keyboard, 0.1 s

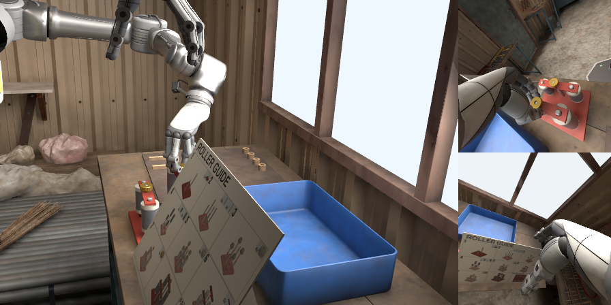R -110 99 717, 0 100 0, 100 0 -8, 104, tips 9 -10 133, 25 112 135, 7 113 135, -11 113 131. L -101 404 1044, 1 100 0, 40 0 92, 22, tips 16 -32 134, 26 -71 135, 6 -70 135, -11 -47 60. Base. Camera 569, 1 33 94, 100 -4 0

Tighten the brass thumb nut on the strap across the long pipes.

L> e12 x15
